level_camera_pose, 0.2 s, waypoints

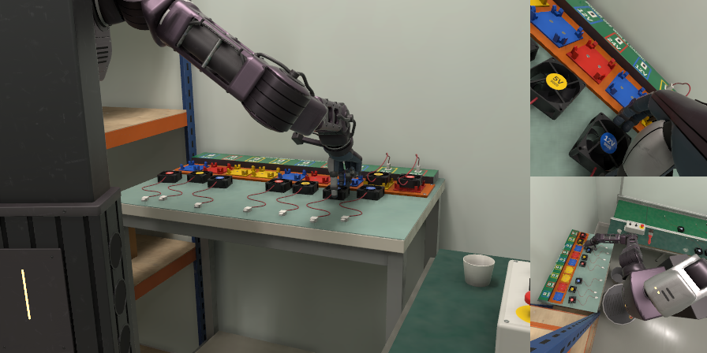R 158 359 1247, 0 100 1, 42 -1 91, 58, tips 13 4 105, 20 74 105, 6 75 105, -8 34 56, -18 33 50. Base. Camera 379, -1 25 97, 100 3 0
R540590562500600501542499591058t500500500i500500500m500500500r500500500l500500500 B500500500

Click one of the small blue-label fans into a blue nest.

R540590562500600501542499591050t500504500i500495500m500495500
